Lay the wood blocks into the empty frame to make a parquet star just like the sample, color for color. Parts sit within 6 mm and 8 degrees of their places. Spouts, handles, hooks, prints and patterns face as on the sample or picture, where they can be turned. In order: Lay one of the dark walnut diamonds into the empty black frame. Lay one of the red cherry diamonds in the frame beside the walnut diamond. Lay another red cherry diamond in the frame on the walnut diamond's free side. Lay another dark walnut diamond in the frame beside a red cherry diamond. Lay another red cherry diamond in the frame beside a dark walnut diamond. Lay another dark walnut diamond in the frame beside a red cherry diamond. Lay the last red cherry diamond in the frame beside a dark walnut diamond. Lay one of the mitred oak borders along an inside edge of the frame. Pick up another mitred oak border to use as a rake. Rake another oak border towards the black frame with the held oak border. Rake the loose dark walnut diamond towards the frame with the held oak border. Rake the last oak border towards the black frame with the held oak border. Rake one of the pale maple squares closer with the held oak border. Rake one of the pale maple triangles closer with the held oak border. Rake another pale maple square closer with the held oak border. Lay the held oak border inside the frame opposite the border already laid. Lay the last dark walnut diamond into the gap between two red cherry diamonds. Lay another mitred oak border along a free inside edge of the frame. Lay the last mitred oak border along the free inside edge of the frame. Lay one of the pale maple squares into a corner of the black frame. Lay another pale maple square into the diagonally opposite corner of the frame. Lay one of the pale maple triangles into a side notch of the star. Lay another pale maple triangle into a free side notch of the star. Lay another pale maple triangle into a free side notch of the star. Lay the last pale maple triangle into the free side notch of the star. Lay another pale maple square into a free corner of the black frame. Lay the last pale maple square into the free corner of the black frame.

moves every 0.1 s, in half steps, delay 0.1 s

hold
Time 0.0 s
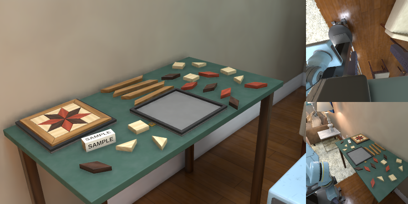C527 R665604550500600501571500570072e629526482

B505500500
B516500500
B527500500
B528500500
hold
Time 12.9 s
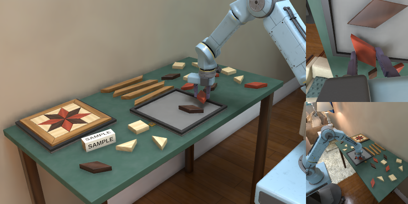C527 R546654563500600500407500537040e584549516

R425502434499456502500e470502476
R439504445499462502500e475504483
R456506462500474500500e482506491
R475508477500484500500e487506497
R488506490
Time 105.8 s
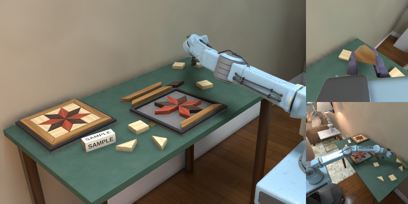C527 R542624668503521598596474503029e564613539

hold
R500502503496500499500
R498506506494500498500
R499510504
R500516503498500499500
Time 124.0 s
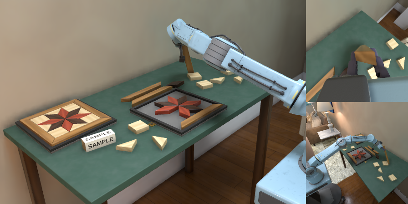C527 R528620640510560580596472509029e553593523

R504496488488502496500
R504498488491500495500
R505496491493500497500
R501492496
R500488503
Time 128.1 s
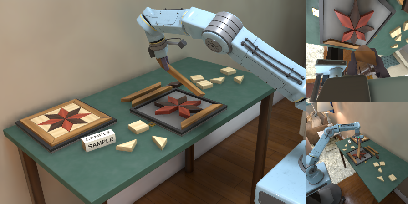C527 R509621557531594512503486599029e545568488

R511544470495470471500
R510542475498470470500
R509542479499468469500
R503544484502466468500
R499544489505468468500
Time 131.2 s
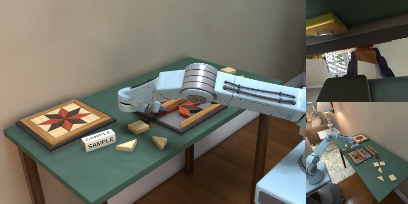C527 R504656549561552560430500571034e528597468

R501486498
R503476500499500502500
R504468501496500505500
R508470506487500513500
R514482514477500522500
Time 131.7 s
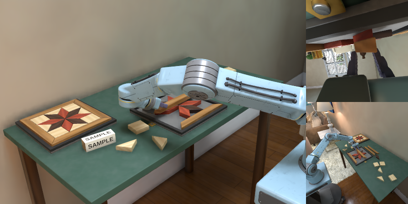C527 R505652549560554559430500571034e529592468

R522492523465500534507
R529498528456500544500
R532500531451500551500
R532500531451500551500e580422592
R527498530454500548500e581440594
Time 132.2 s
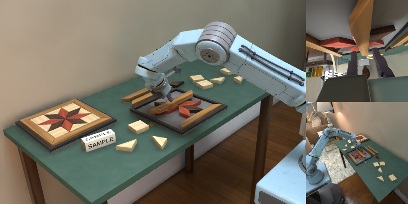C527 R512650556536587535430500571034e543570484

R526498529456500545500e578456594
R521502522465500536500
R514506514476500524500
R507506508487500513500
hold
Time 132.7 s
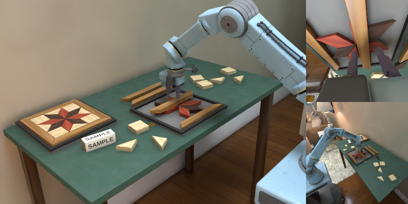C527 R518650562501600501430499571041e562559506

R500502500
hold
hold
R501508498
R501516498
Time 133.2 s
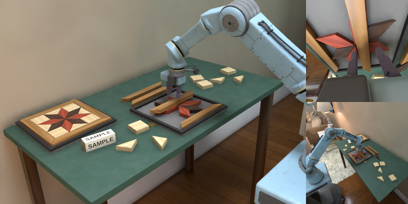C527 R518651562499600501430499571041e562559506

R501522498
R501522498
R500518500
R500512500
R500506500
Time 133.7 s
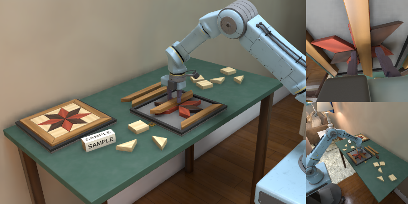C527 R518656562499600501430499571041e561561507

hold
R500500500500500500480
hold
hold
hold
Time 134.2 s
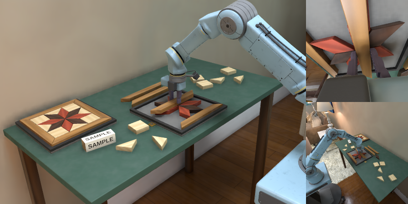C527 R518656562499600501430499571029e561562508

hold
hold
R499498502
R492492509
R481486521
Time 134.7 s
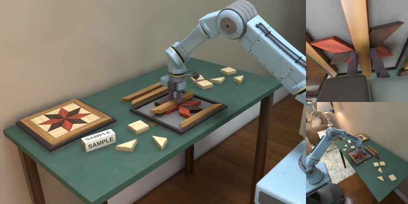C527 R518656563500600501430499571029e560562508

R461484538
R446486554
R442494559
R443500554
R456506542
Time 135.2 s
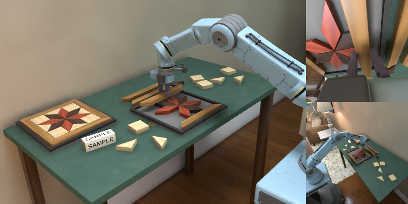C527 R504653576500600500430500571029e555578517

R472508529
R486506514
R495502503
hold
hold
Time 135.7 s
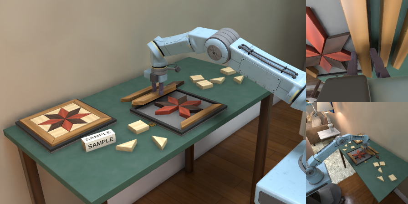C527 R500654580500600501430499571029e553586520

hold
R500502500
R501506498
R501510498
R500510500
R500508500
R501506498
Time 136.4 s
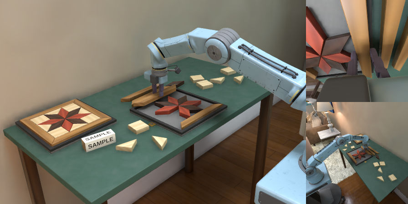C527 R500656580500600501430499571029e553586520

R503506497
R501508498
R500510500
R500510500
R500508500
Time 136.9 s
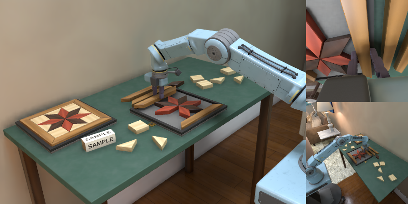C527 R501659579500600501430499571029e553586520

R500508500
R500506500
hold
hold
R500500500500500500510
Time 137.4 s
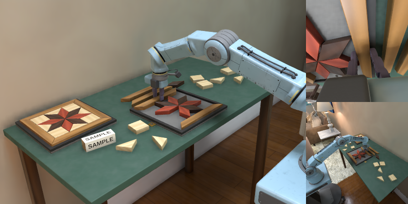C527 R501660579500600501430499571029e553587520

R500500500500500500505
hold
hold
R500498500
R502490501
R503482503
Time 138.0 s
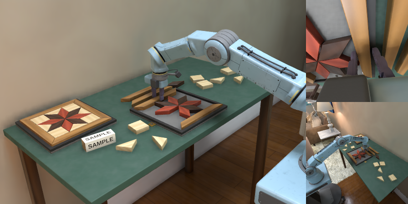C527 R501660579500600501430499571034e553587520

R506476515503502503500
R509476533509504508500
R515486564517508511500
R518496589523510516500
R521502607526512521500e520514532
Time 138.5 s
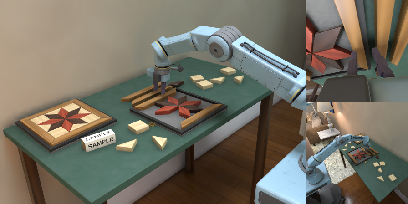C527 R504655590494599510433488573034e557585524

R524500617528512523500
R525500623530512524500
R524502620530512524500
R521500607527512524500
R519500595522510520500
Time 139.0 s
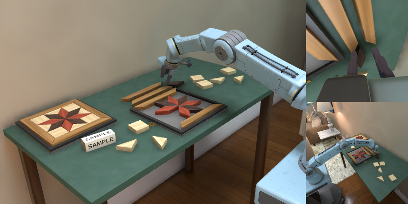C527 R510655618478591534446459573034e563592533

R514502565516506515500
R507504539511504509500
R502502517
R501504506502500501500
hold
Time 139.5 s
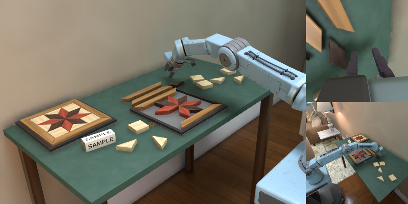C527 R513656634470583547455444570034e568600540

hold
R500502500497500497500
R500506500495500496500
R502512501
R500514500497500500500
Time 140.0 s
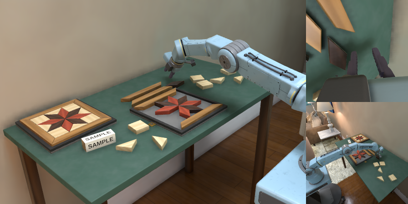C527 R513656634471584546454446570034e568603541

R500516500
R500520500
R500518500
R501512498
R507504495497500497500
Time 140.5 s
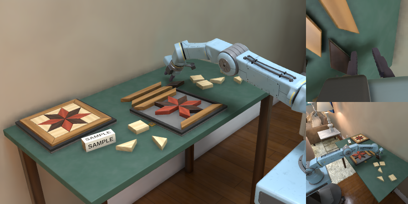C527 R513661634471584545454446571034e569606541

R512500492495500496500
R519500489494500495500
R523500485492500494500
R524500483489500494500
R524502483489500494500
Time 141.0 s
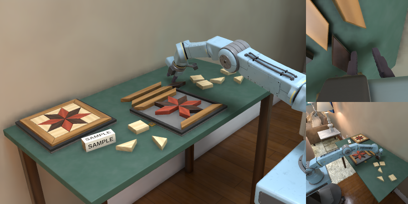C527 R517661632474587541453451573034e569601541

R521500486492500494500
R517498488494500495500
R509492495
R502484501
R496480502
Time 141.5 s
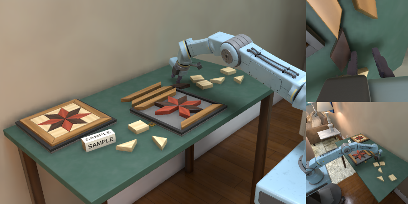C527 R522660628478591535451459577034e570596540

R497484500
R498490499
hold
R499500502
hold
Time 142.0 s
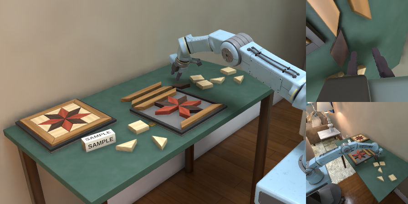C527 R521657628478591535451459577034e570596540

hold
R503498497496504502500
R501494493492510504500
R501494486487520507500
R502498478481530511518
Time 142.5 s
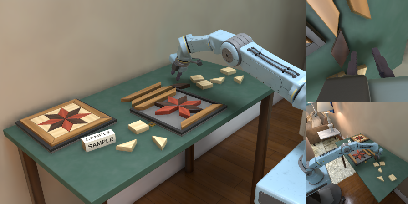C527 R521657628477592533454460580034e571596540

R503500474474540513500
R502500468469546513500
R502500466467550512500
R504500467467550509500
R503500471472544506500
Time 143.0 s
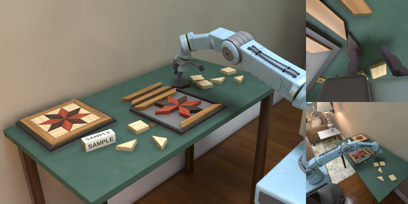C527 R522656620476596517498482598052e571594540

R503500477476536504500
R501498483483524502500
R502502491489516501500
hold
hold
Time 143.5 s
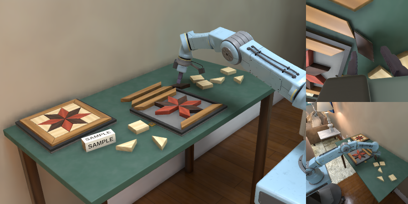C527 R522657615476597506524500597052e570594540

hold
R500504500500500500500
R501510498
R501520498
R500524500
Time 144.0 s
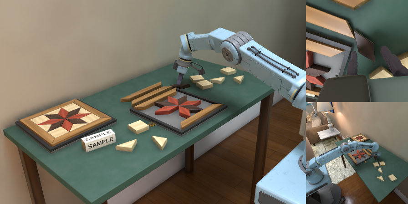C527 R523658615476597506524500597052e570594540

R500522500
R500514500500502500480
R500506500
R500502500500500500500
hold
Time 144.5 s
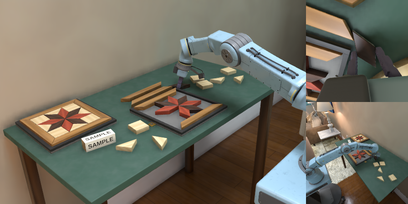C527 R522662615476597506525500597041e570596540

hold
hold
hold
R500492500
R500482500
R500466500
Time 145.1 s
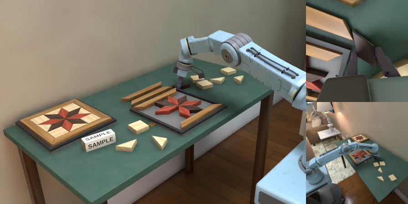C527 R522662614476597506524500597040e570596540

R501456496500498500500
R499462479500490500500
R495476458500482500490e491446470
R492488430500472500500e488428457
R493494407500462500500e495416449
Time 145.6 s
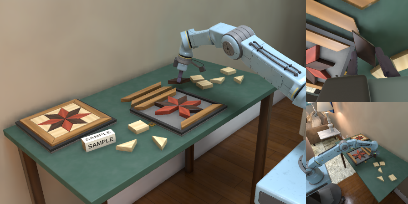C527 R522653610476597505518500598040e570587536

R493498391500454500500
R492500383498450499500
R491500377498448499500
R491498380500450500500
R491500380500450500500
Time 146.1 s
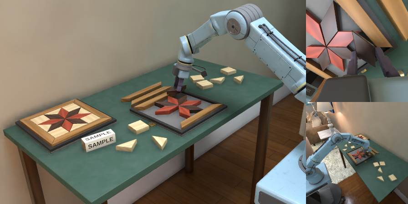C527 R520652577476597493470499595040e571562520

R491500380500450500500
R491500390498454499500
R494502405498460499500e496474463
R494508434500472500500
R497510459500484500500
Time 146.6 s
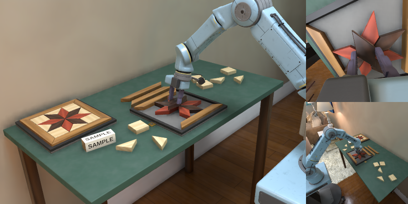C527 R517653548482597484434500575040e571553510

R499506482500492500500
hold
hold
hold
R500502503
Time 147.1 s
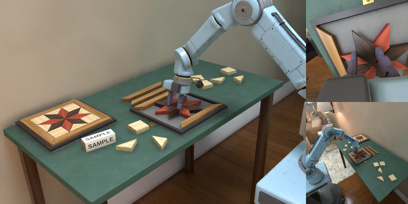C527 R517654544482597484430499571040e571553509

R500506503501500498500
R499510502501498498500
R500510500501498498500
R500510500
R501510498
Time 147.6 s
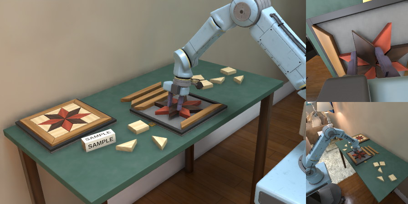C527 R517656545484597484429499571040e570554510

R500512500
R500510500
R500508500
R500504500
hold
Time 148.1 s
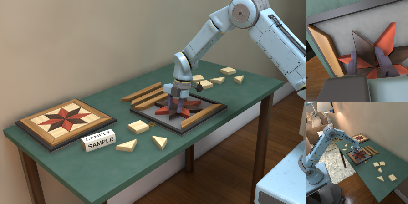C527 R517659545484597484429500571040e570555510

hold
R500500500500500500510
R500500500500500500505
hold
hold
hold
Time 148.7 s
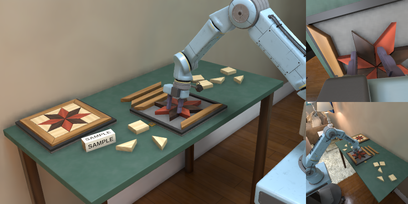C527 R517659545484597484429500571045e570555510

R497494507
R492486519503500500500
R480484543508502499500
R464488566513502500490
R454494589516502500500
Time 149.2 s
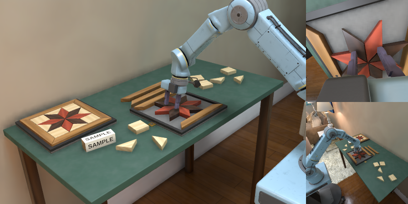C527 R514656551484598488430497571044e569556511

R447498604520502498500
R446502605521502499500
R446502605520502501500
R453502596517502501500
R458502581516500500500
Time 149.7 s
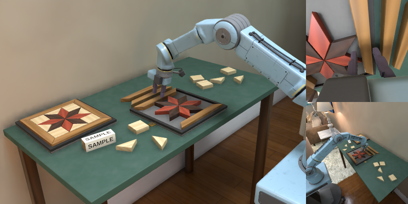C527 R500655579485599506431485571035e560574519

R466502568513500500500
R474504551510502500500
R482508535507502501500
R490506515
hold
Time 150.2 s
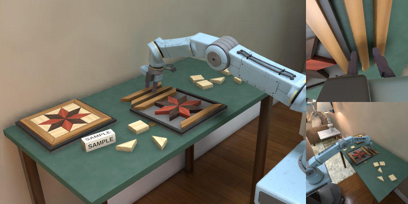C527 R492656593485598515431479569035e555594526

hold
R500500500
hold
R500510500
R500520500
R498528499
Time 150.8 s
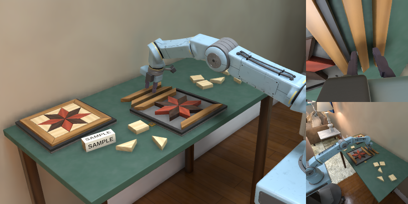C527 R492659593485598515431479569035e554596526

R500528500
R500524500
R500514500500500500487
R500506500
hold
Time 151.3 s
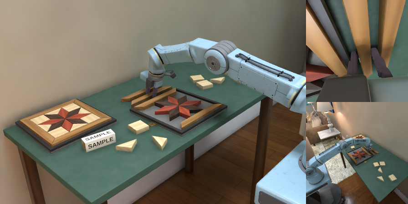C527 R492663593485598515431479569031e554598527

R501502498
hold
hold
R500502500500500500490
R500494500
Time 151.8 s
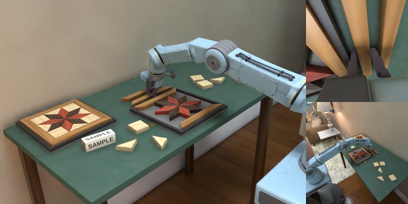C527 R492663593485598515431478569030e554598527

R500484497498502499500
R500466487500512500500
R501456473500522500500
R502458453500536500500e483434448
R502472437501550498500
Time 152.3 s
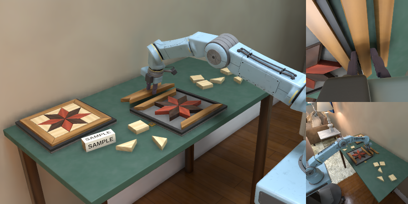C527 R493656589487598516440479577030e554591523

R502484424501560498500
R504496421500564500500
R504500418498566499500
R503500417498566499500
R503500417501566498500
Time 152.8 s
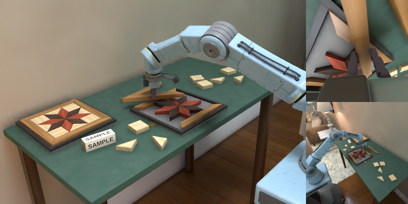C527 R494654568498598521494479598030e547577503

R503498417501566498500
R503500417498566499500
R503502420498564499500e478500431
R502502427500558500500e479504434
R502504437500550500500
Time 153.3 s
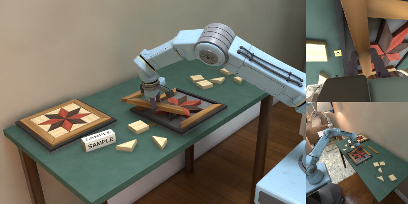C527 R494653546510598518552479583030e540573483

R503508458500536500500
R502510476498520499500
R499508489498508499500
R498502496
hold
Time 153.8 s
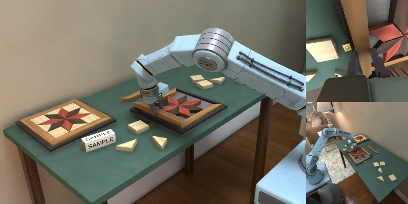C527 R495655538514598515570480569030e538574475

hold
hold
R501502498
R501506498
R498508499
R500510500
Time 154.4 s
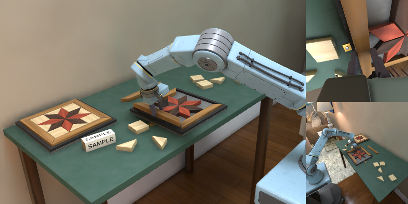C527 R495656538514598515570480569030e538575474

R503508503
R505506504
R505508504
R502510501
R500510500
